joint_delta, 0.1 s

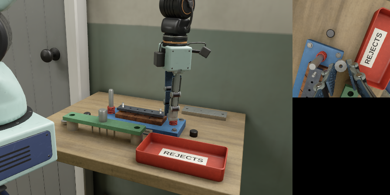R joints 29 26 15 115 -10 40 29, 446 -123 90, 0 0 -100, -60 -80 0, 26. Torso joints 382. Base. Camera -134 -499 355, 74 59 -31, 63 -77 3

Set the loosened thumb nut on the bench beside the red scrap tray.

R505521470485512490548474
